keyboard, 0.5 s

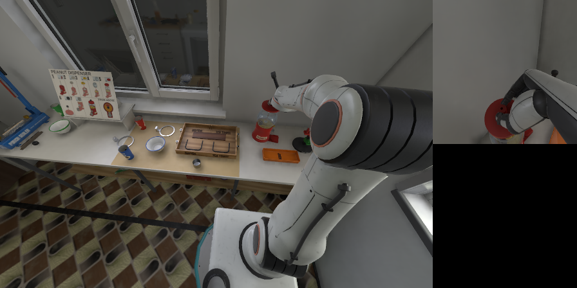R 331 506 703, -21 75 63, 94 -2 33, 8, tips 22 45 176, 22 85 178, 9 64 89, -14 61 80, -31 59 73. Base. Camera 1589, 0 79 62, 100 0 0

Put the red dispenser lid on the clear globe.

> f10 x8
